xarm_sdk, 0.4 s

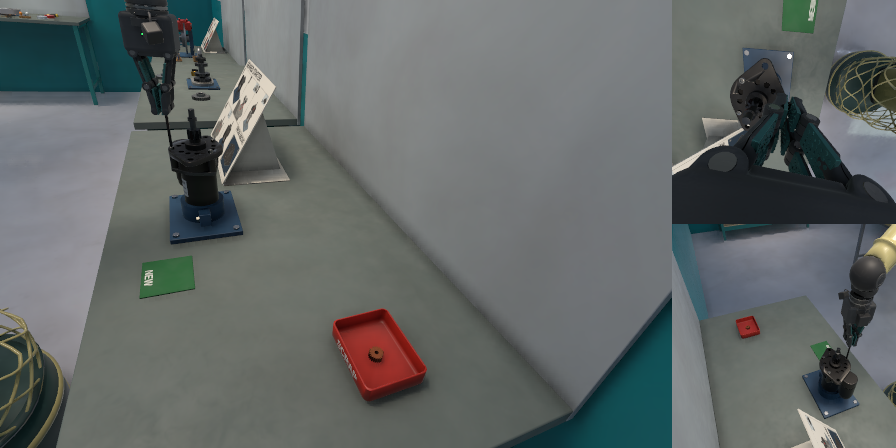R 684 -207 270, -1 1 -100, -93 36 1, 4. Base. Camera 608 -959 464, 47 70 -53, 86 -50 9
arm.set_servo_cartesian([684.1, -206.8, 269.9, 179.4, 0.1, -111.1])
arm.set_gripper_position(32)
base.move(0.0, 0.0, 0.0)

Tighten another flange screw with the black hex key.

arm.set_servo_cartesian([685.6, -207.0, 275.9, 179.4, 0.0, -105.8])
arm.set_gripper_position(0)
base.move(-0.1, 0.0, 0.0)
